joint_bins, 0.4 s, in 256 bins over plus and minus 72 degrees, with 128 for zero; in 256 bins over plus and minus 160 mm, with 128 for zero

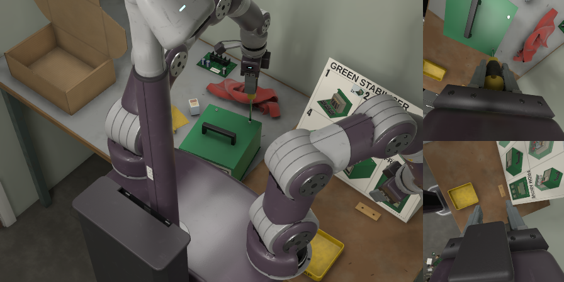R joints 27 5 65 79 51 40 -152, 428 -251 1099, 27 42 -87, 96 -19 21, 54. L joints 3 35 28 76 0 39 -65, 516 213 1091, 1 0 -100, 88 47 1, 33. Torso joints 907. Base. Camera -528 -502 2313, 50 41 -76, 63 -77 0

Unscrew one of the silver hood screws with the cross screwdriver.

128 128 126 130 128 128 128 147 127 126 130 129 128 128 220 0 125 128 128 128
